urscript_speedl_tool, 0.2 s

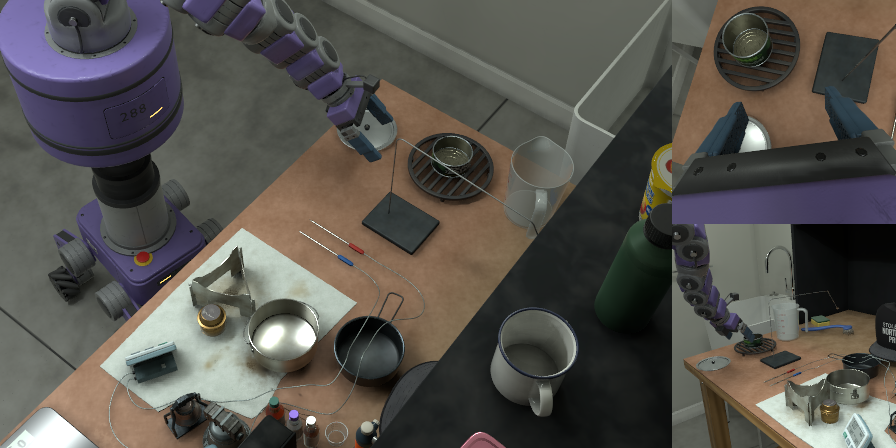R 109 1333 1187, 62 77 -17, -26 -1 -97, 94. Base. Camera 2306, 1 81 59, 100 -2 0

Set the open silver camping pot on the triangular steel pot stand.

speedl(in_tool([-0.144, 0.131, -0.128, -0.06, 0.00, 0.09]), a=5)
rq_move(1)
set_base([0.000, 0.000, 0.00])
